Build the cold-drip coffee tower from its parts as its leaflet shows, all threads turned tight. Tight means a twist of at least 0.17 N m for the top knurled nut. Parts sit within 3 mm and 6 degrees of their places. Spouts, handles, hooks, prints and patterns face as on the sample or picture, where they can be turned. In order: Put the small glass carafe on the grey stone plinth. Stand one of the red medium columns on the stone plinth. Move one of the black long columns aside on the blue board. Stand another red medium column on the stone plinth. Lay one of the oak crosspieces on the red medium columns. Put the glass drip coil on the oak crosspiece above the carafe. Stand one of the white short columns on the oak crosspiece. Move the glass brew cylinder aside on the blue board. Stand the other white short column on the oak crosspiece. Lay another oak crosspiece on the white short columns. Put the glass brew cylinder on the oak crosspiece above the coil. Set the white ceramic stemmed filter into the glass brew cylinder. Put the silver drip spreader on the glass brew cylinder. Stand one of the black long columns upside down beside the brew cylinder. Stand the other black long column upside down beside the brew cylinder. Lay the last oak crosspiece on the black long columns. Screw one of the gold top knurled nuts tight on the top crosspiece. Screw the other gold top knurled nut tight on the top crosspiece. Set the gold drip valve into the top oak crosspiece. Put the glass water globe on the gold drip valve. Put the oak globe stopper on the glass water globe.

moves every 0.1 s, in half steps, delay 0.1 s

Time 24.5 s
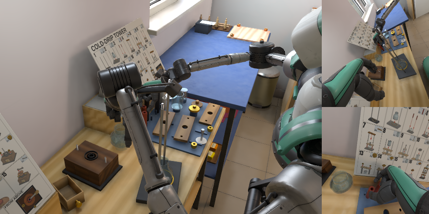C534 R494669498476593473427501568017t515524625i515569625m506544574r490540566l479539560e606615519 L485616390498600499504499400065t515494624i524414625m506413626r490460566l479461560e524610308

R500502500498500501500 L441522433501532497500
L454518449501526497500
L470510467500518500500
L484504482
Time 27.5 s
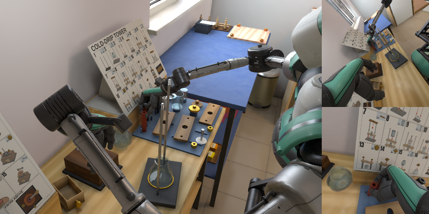C534 R494676498475593472427501569006t515533624i516563625m506544571r490540563l479539557e606619518 L473621376499600500480500402065t515494624i524414625m506413626r490460566l479461560e523611310

R500494500m500500497r500500497l500500498
R500488500m500500497r500500497l500500498
R500476500
R499466498m500500497r500501497l500501498
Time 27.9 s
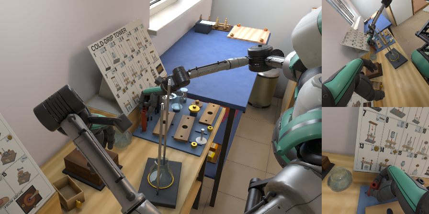C534 R494675498475593472427501569006t515533624i516563625m506544568r490540560l479540554e606618518 L473621376499600500480500402065t515494624i524414625m506413626r490460566l479461560e523611310

R500454493
R502444485500498500500m500500497l500501498
R504434469502496499500m500500497r499501499e496474505
R505426455500496500500e493472504
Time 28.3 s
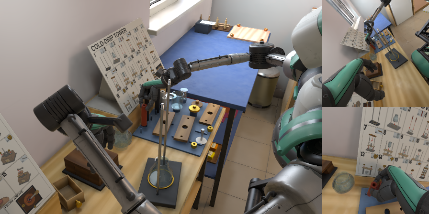C534 R494665496475593472427501568006t515533624i516563625m507544564r490541557l478541552e606616518 L473621376499600500480500402065t515494624i524414625m506413626r490460566l479461560e523611310

R508418441500494500500e489472502
R510414433500492500500m500501499r500501499l500501499
R509412428500492500500
R510414425499494498500
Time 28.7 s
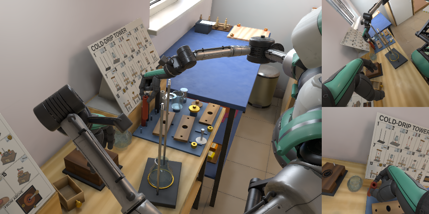C534 R496648484476593472424500565006t515533624i516563625m507545562r490542556l478542551e604610519 L473621376499600500480500402065t515494624i524414625m506413626r490460566l479461560e523611310

R508412426499494498500
R508412426500492500500e464466487
R510412425500492500500e463462486
R510412425500492500500e457462480
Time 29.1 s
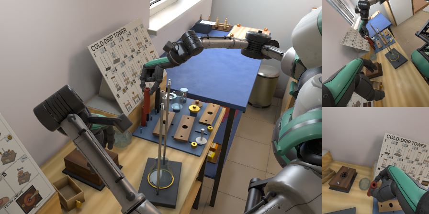C534 R498630469478593471421500561007t515533624i516563625m507545562r490542556l478542551e598604517 L473621376499600500480500402065t515494624i524414625m506413626r490460566l479461560e523611310

R512414424499492498500e454462475
R513416423500492500500e458460474
R514416420500492500500
R516418419500492500500
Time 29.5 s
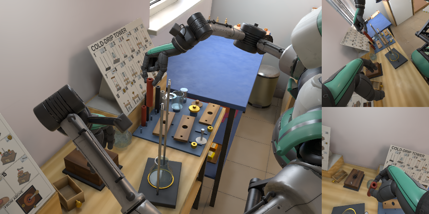C534 R500612453479593470418500557007t515533624i516563625m507545562r490542556l478542551e589596512 L473621376499600500480500402065t515494624i524414625m506413626r490460566l479461560e523611310

R516420419499494498500
R517422418500494500500
R517422418500492500500
R517424418498492501500e465446449 Le498500501
